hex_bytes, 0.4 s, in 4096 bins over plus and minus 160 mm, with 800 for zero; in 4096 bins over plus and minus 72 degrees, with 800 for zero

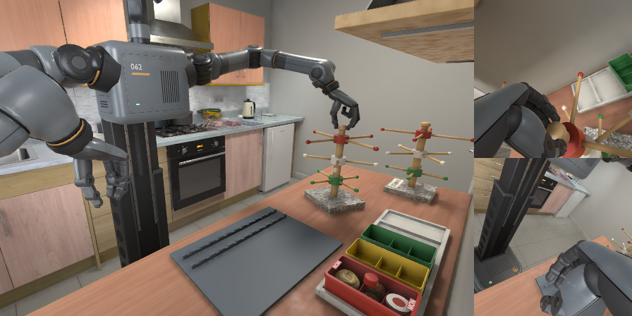R -263 216 437, 0 100 0, 29 0 96, 22, tips 17 28 123, 25 67 125, 6 66 125, -13 40 66. L 402 151 905, 1 100 2, -88 0 47, 25, tips 17 -25 123, 25 -67 124, 6 -67 125, -14 -43 56. Base. Camera 474, 0 30 95, 100 0 0

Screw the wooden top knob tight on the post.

800800800800800800C578008008008008008008008008008008008007FD7F78048018017D0B487E591C84E80E77181980075A832800800800800800800
